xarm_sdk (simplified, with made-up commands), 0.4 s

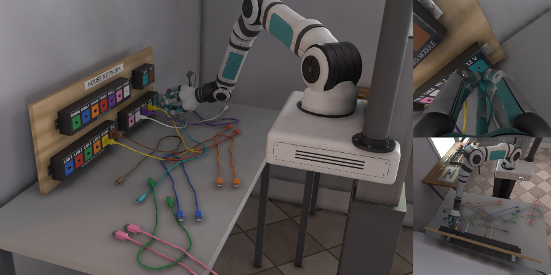R 695 -420 65, 93 -1 -36, -36 0 -93, 7, tips 0 -10 145, 10 -3 147, 8 9 146, -8 10 146, -11 -3 147. Base. Camera -9 1155 707, 29 -86 -41, -94 -33 3
arm.set_servo_cartesian([694.8, -419.7, 64.9, -111.3, 0.0, -90.4])
arm.set_gripper_position(40)
arm.move_thumb(0.0, -10.3, 144.9)
arm.move_index(9.9, -2.9, 147.1)
arm.move_middle(7.7, 9.3, 145.5)
arm.move_ring(-8.1, 9.8, 145.8)
arm.move_little(-11.0, -2.9, 146.6)
base.move(0.0, 0.0, 0.0)

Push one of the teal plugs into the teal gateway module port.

arm.set_servo_cartesian([707.6, -420.8, 65.3, -110.8, 0.0, -90.8])
arm.set_gripper_position(171)
arm.move_thumb(0.0, 16.3, 122.9)
arm.move_index(-31.6, 10.1, 105.6)
arm.move_middle(-16.3, -22.2, 109.0)
arm.move_ring(16.9, -22.4, 107.8)
arm.move_little(30.0, 9.2, 106.1)
